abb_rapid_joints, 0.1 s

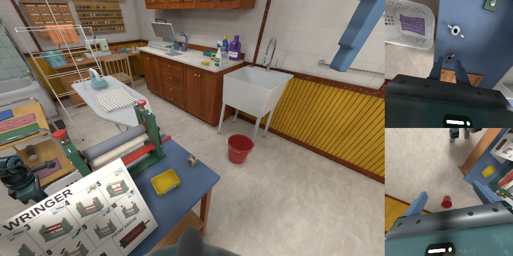R joints -8 136 44 100 143 -105 39, 325 -261 572, 0 0 -100, 0 100 0, 110. L joints 76 65 -120 56 -69 52 -62, 414 590 28, -1 2 -100, -73 -68 0, 30. Torso joints 498. Base. Camera 115 -1 625, 79 -1 -62, -1 -100 0
T_ROB_R: MoveAbsJ [-7.7,136.2,44.1,99.9,142.7,-104.6,39.4], vmax, fine, tool0;
T_ROB_R: g_MoveTo 110.0;
T_ROB_L: MoveAbsJ [76.1,65.2,-120.2,55.6,-69.0,52.4,-61.9], vmax, fine, tool0;
T_ROB_L: g_MoveTo 29.8;
Set_torso [498.4];
Set_base [0.0,0.0,0.0];

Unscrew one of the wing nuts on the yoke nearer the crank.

T_ROB_L: MoveAbsJ [82.0,68.3,-119.4,59.0,-72.6,57.8,-63.7], vmax, fine, tool0;
Set_base [0.1,-0.1,0.0];
